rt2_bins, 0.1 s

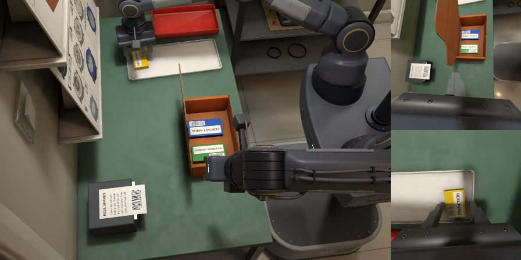R 669 -311 32, 0 0 -100, 99 11 0, 62. L 508 202 245, 21 -44 -87, -97 1 -24, 0. Base. Camera 620 555 1035, -8 -49 -87, -99 12 3

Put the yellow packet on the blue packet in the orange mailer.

0 126 128 126 128 128 128 112 128 128 128 128 128 128 255 128 128 128
